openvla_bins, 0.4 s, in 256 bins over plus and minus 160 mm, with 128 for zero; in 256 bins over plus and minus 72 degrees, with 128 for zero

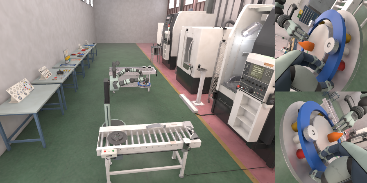R 161 -108 3036, 13 85 51, -24 -47 85, 18, tips 14 26 104, 21 56 105, 6 58 104, -8 36 47. L 100 -200 3241, 16 91 38, -27 -33 91, 20, tips 12 -22 104, 20 -53 105, 5 -55 105, -8 -36 47. Base. Camera 2307, 1 -91 -41

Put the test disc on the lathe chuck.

128 128 128 128 128 128 10 128 128 128 128 128 128 128 128 128 128 128 128 128 128 128 128 128 128 14 128 128 128 128 128 128 128 128 128 128 128 128 190 131 128
